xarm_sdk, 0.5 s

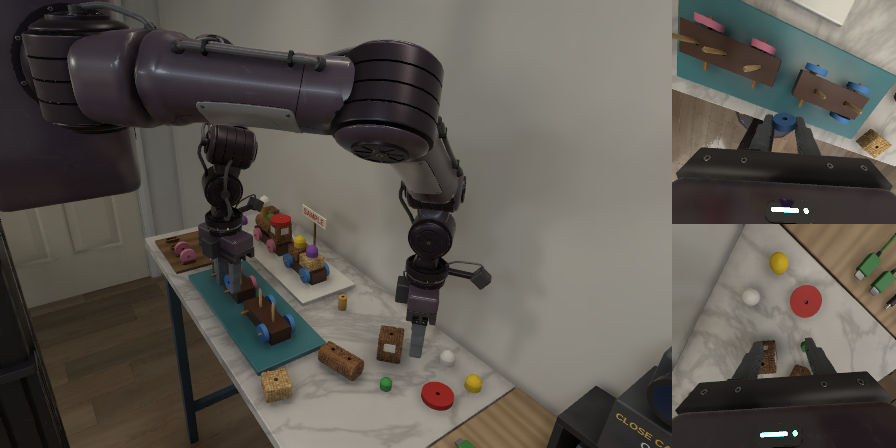R 500 -333 87, 0 0 -100, -73 -69 0, 57. L 281 -15 98, 0 1 -100, 29 -96 -1, 30. Base. Camera 10 -756 604, 53 73 -43, 82 -57 4
right.set_servo_cartesian([499.7, -333.4, 87.1, 179.8, -0.1, -46.8])
right.set_gripper_position(444)
left.set_servo_cartesian([280.6, -15.3, 97.6, -179.4, -0.1, 17.0])
left.set_gripper_position(235)
base.move(0.0, 0.0, 0.0)

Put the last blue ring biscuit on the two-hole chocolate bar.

right.set_servo_cartesian([499.8, -333.4, 87.0, 179.8, -0.1, -46.7])
left.set_servo_cartesian([272.1, -41.5, 47.8, -179.7, -0.1, 1.0])
left.set_gripper_position(221)
base.move(0.0, -0.2, 0.0)
